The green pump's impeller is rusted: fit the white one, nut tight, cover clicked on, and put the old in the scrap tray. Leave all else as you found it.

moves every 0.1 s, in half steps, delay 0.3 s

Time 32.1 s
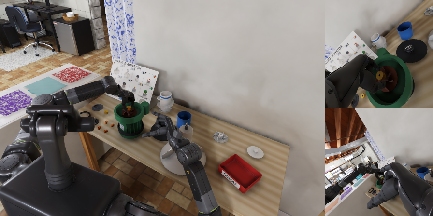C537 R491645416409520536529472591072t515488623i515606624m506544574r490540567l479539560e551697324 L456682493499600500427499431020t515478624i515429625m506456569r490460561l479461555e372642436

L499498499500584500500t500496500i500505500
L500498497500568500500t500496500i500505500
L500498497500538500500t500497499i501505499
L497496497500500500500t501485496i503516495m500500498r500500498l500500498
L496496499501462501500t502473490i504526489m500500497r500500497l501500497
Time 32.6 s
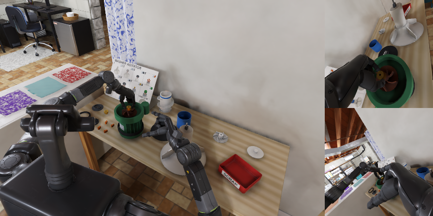C537 R491645416409520536529472591072t515488623i515606624m506544574r490540567l479539560e551697324 L456682494500600500400500495013t515473624i515433626m506456574r490459566l479461560e384645437

L496496499501432501500t504468487i505529487m500500497e422500501
L496496499501414499500t504468487i506530487m500500497r500500497l501499497
L497496497501408499500m500500497r500500497
L499496499501410499500t504470488m500500497r500500497l500500498
L500496497501408499500t503473489i505528488m500500497r500500497l500500498
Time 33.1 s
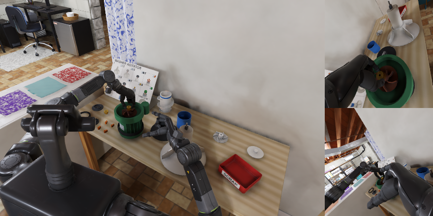C537 R491645416409520536529472591072t515488623i515606624m506544574r490540567l479539560e551697324 L456682494499600500401499486009t515470624i515436625m507456572r490460563l479461557e381645437

L500496497501404499500t503475491i505525490m500500497l500500498
L500498497500400500500t503477492i504523491m500500497r500499497l500499498
L503498497500394500500i500524490m500500497l500499498
L503496497500388500500t508472489i498529487m500500497e585478503
L501496499501384501500t509470487i501530486m500499498r499499499l500499499
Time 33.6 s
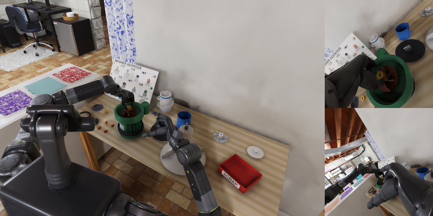C537 R491645416409520536529472591072t515488623i515606624m506544574r490540567l479539560e551697324 L456682494500600500443500418009t514470624i520436626m507456567r490460559l479460553e372640436

L500496500500388503500t509470488i502529487
L499496499500412503500t506472489i504526489r499499499
L500496497501442501500t505474491i504523491r500499499e569496488
L501498499500470500500t505476491i500522491
Lt508472489i499526488
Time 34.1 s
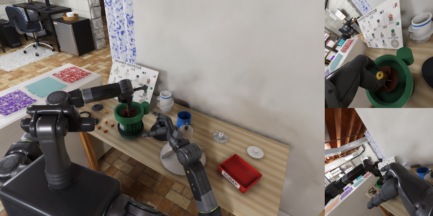C537 R491645416409520536529472591072t515488623i515606624m506544574r490540567l479539560e551697324 L456682494500600499538499408010t515471624i515437625m507455563r490458556l478458551e393636436

L499498499500498500500t507474490i503524490
Lt505476492i504521492
Lt503478493i503520493
L500498500500504500500t502484495i502515495
L500498500500516500500t501494499i501505499
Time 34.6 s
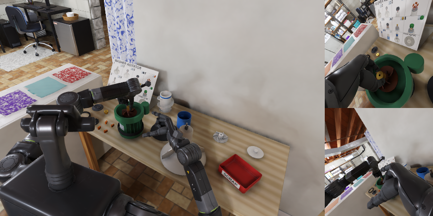C537 R491645416409520536529472591072t515488623i515606624m506544574r490540567l479539560e551697324 L456682493500600500562500421010t517471624i515437625m507455563r490457556l478458551e402636434

L500498500500536500500t500501500i500499500
L500498500500568500500t500501500
L499498499500598500500t500502500i500499500e404498511
L496498499499614499500t500502500i500499500
L494496497499614499500t499506500i500495500m500500502r500501501l500501501
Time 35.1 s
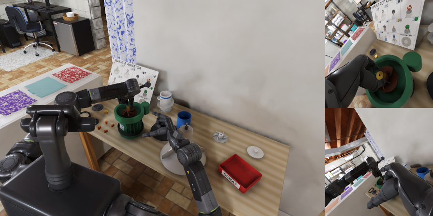C537 R492645416409520536529472591072t515488623i515606624m506544574r490540567l479539560e551697324 L456682494500600500547500412012t517472624i515435625m507455563r490457556l478458551e394636436

L496498499500606500500t498505500i500496500m500499504r500503503l500500503
L499498499501602499500t498503500i500497500m500502507r500502506l501502505
L499498499500596497500t498500500m500502508l500501503e470522498
L497498500499592499500m500502505r500500503l501502503
L499496499499590499500t499496500i500503500m499500504r500500505l501501504
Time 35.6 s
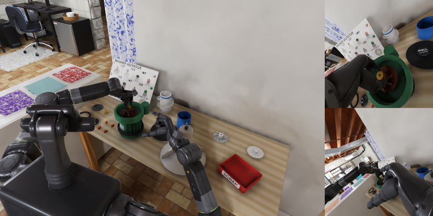C537 R491645416409520536529472591072t515488623i515606624m506544574r490540567l479539560e551697324 L456682494499600500462499408020t517478624i515430625m507455565r490459557l478459552e376639436

L500498497500590497500t500494500i500506500
L499498499501592499500l500500502
L499498499501582499500t500495500i500505500
L500498497500564500500t500495499i501507498
Lt501483495i503519494m500500498r500500498l500500498
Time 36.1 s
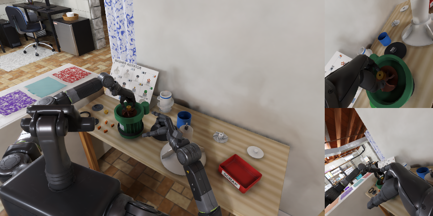C537 R491645416409520536529472591072t515488623i515606624m506544574r490540567l479539560e551697324 L456682494500600500403500475014t515474624i515433626m506457574r490460566l479461559e380646437

L497496497501496501500t503473489i505528488m500500497r500500497l501500497
L496496499501460501500t503469487i505528487m500500497r500500497e449502503
L496496499500430500500t503469487i505530487m500500497r500500497l501499497
L497496497501414499500i506530487m500500497r500500497
L497496497501410499500m500500497r500500497l500500498e441478494
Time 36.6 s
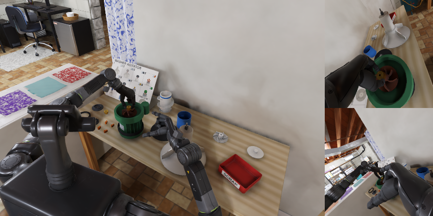C537 R492645416409520536529472591072t515488623i515606624m506544574r490540567l479539560e551697324 L456682494500600500400500508009t515471624i515437625m506457572r490460564l479461558e388645437

L499496499501410499500t505472489i504529488m500500497r500500497l500500498
L499496499500410500500t504477492i504524491m500500497l500500498
L499496499500404500500t503480493i503520493m500500497r500499497l500499498
L500498497500398500500t503484495i503517494m500500497l500499498
L500496497500392500500t502487496i502514496m500499498
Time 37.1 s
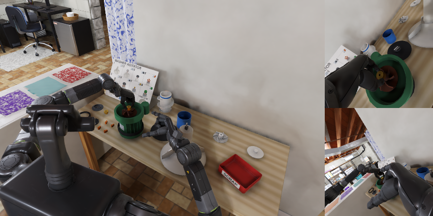C537 R491645416409520536529472591072t515488623i515606624m506544574r490540567l479539560e551697324 L456682494499600500420499440008t515470624i515436625m506457568r490460560l479460554e372642436

L500498500500386500500t502488496i502513496m500499498r500499499l500499499
L500498500500384500500t502485495i503515495m500499499
L500496497500390500500t502479493i503519493r499498499
L500496497500414500500t504473490i504523491
L500496497500448500500t503478493i503519493r500499500
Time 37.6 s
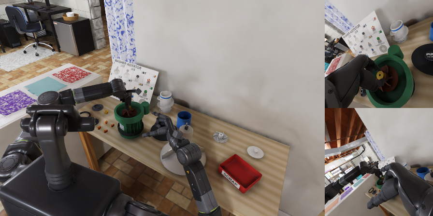C537 R491645416409520536529472591072t515488623i515606624m506544574r490540567l479539560e551697324 L456682494500600499500499400010t515471624i515437625m506456563r490459557l478459551e383636437

L500496497500488500500t502494499i501505499r500501500e518494496
L499496499500528500500t501501500i499499500r501501500
L499498499499570501500t501502500i500499500
L499498499499600501500t501502500i501499500e405500509
L497500497499612499500t500503500i500498500
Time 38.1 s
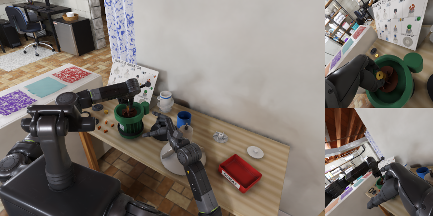C537 R491645416409520536529472591072t515488623i515606624m506544574r490540567l479539560e551697324 L456682494500600500557500418010t513471624i516437625m506455563r490458556l478458551e400636435

L497498497499614499500t500504500i500497500
L497500497499608499500
L499498499499602499500i500498500m500501503r499501502l500501501
L497498500499596499500i500498500m500500506r499501504l501503503e472524497
L499498501500590497500m500500506l500502505
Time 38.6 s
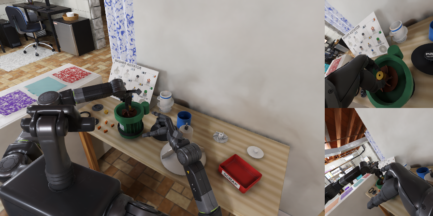C537 R491645416409520536529472591072t515488623i515606624m506544574r490540567l479539560e551697324 L456682493499600500478500402017t515476624i516433625m506455563r491458556l478458551e378637437

L500498500500590497500t500496500i499503500m500500508r500500508l501501507
L500498497499590499500t500495500i499505500m500501506
L499498499499592499500i500505500
L499498499500582497500t500496500i500504500l500500501
L500498497501564499500t500497500i500501499
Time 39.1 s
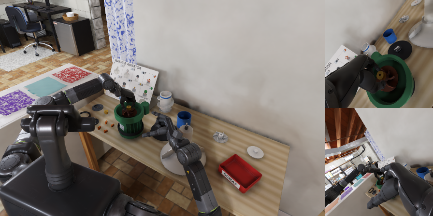C537 R491645416409520536529472591072t515488623i515606624m506544574r490540567l479539560e551697324 L456682494499600500412499453019t515477624i515431626m506456570r490460562l479461556e374644437

L499498496501530501500t500501500i500503499
L499496496501492501500t501491497i502513496m500500499r500500499l500500499
L496496499501454501500t502479494i504522493m500500497r500500497l500500497e439500501
L496498499500428500500t503472490i505528489m500500497l501500497
L496496499500412500500t504470488i505530487m500500497r500500497
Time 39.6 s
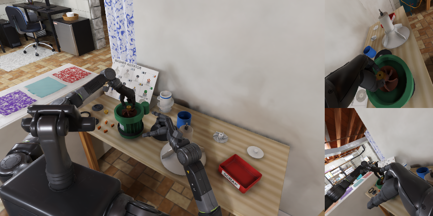C537 R492645416409520536529472591072t515488623i515606624m506544574r490540567l479539560e551697324 L456682494500600500401500510012t515473624i515435625m506457574r490459566l479461559e388645437

L497496497501408499500m500500497r500500497l501499497
L499498499501410499500m500500497
L499498499501408499500m500500497r500500497l500500498
L499498499500404500500t505472489m500500497r500500497l500500498
L500498497500400500500t505474490i505528488m500500497l500500498
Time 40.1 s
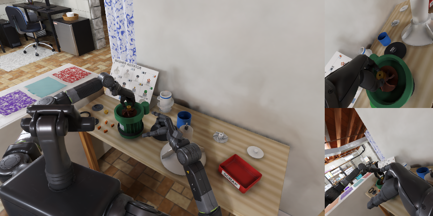C537 R491645416409520536529472591072t515488623i515606624m506544574r490540567l479539560e551697324 L456682494499600500412499452009t514470624i516436625m506457570r490460562l479461556e374644437

L500498497500394500500t504475491i504527489m500500497r500499498l500499498
L500498497500386500500t503477491i505525490m500499498e586480502
L500498500501384501500t502478492i504524491m500499498r499499498l500499499
L501498499501392501500t504476491i500525489r499499499l500499499
L501498499501418501500t508471489i500528487m500499499
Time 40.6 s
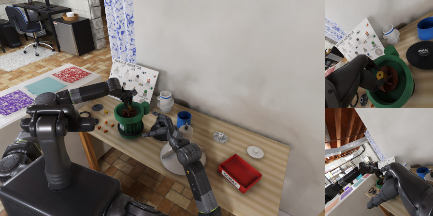C537 R491645416409520536529472591072t515488623i515606624m506544574r490540567l479539560e551697324 L456682494500600499481499402009t516470624i515436625m507457565r490459558l479460552e378638437

L500498497499446501500t507472489i504526488r500498499l500499500
L500496497500476500500t507473490i505525489
Lt506474491i504524490
L500498497500500500500
hold
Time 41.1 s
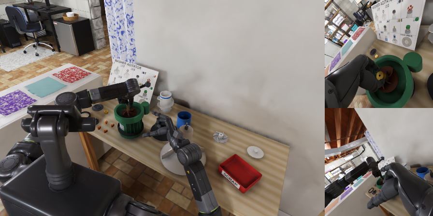C537 R492645416409520536529472591072t515488623i515606624m506544574r490540567l479539560e551697324 L456682494500600500559500419010t514471624i516438625m507455563r490458556l478458551e401637435

L500498500
hold
hold
Lt506474490i499525489
L500498500500504500500t505480494i499521492
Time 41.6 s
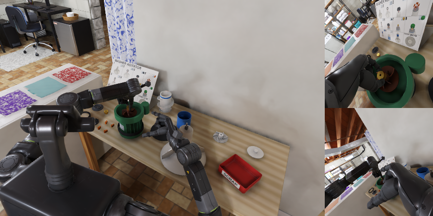C537 R491645415409520536529472591072t515488623i515606624m506544574r490540567l479539560e551697324 L456682493499600500562501422010t515471624i521438625m507455563r490457556l478458551e402637435

L503498500499516499500t502493499i497508498
L504498501499536499500t501501500i497499500
L503498500499570499500t501501500i500498500
L499498499499598499500t502502500i501498500e401506511
L496498499499612499500t501502500i500498500
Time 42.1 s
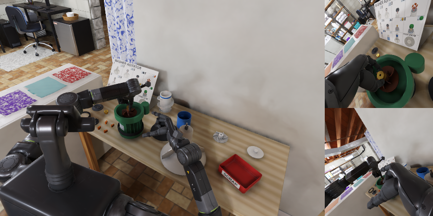C537 R491645416409520536529472591072t515488623i515606624m506544574r490540567l479539560e551697324 L456682493499600500559501419010t513472624i521438626m507455563r490457556l478458551e401637435

L497498497499614499500t501504500i501497500e407514499
L497498497500608500500t500503500
L499496499500602497500t500503500i499498500m500501503r500501502l500501501e448512495
L499498499500596497500t500501500i497498500m500501506r500500504l500500503
L497498500500592497500i496498500m500500506r500501504l500501503
